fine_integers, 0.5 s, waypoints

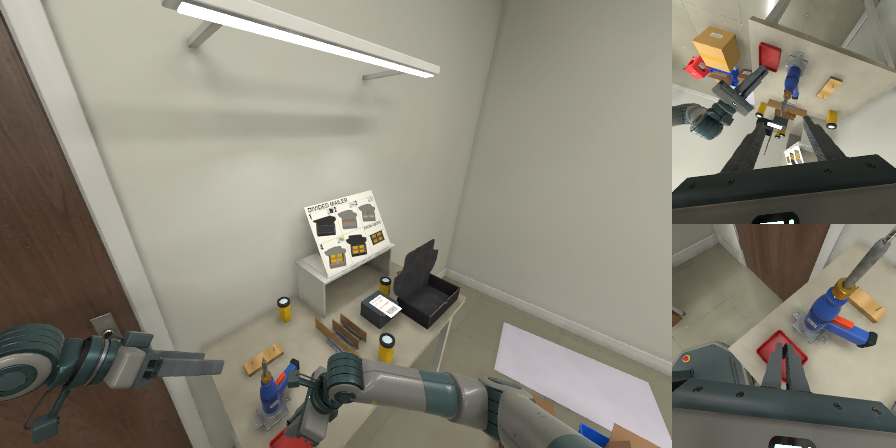R 490 -17 883, 22 44 -87, 90 -44 0, 7. L 543 138 1107, 29 -68 -67, 68 64 -35, 71. Base. Camera 144 -26 1567, 88 -27 -39, -29 -96 0
48956,-1741,88292,-23789,-14790,-6354,738,54282,13797,110738,8135,23246,-8043,7062,0,0,0

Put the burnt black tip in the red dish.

48926,-1763,88313,-23651,-14769,-6527,0,54197,13656,110734,8141,23244,-8040,7062,0,2,1
